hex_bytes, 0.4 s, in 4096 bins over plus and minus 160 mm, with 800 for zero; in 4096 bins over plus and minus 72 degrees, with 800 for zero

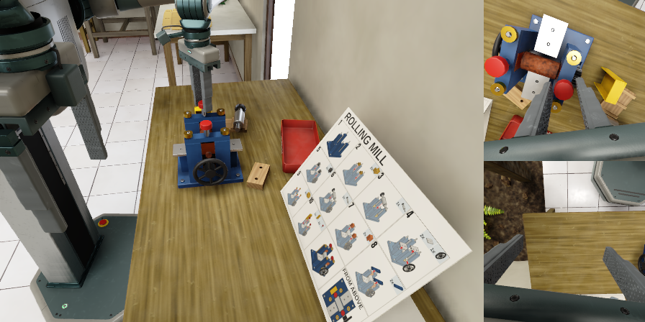R -220 285 316, 0 100 0, 2 0 100, 128. L -109 423 796, 1 100 0, -60 0 80, 37. Base. Camera 1424, 0 62 79, 100 0 0

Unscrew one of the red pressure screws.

8008008008008008000007FB7FB812805805D3FB59800800800
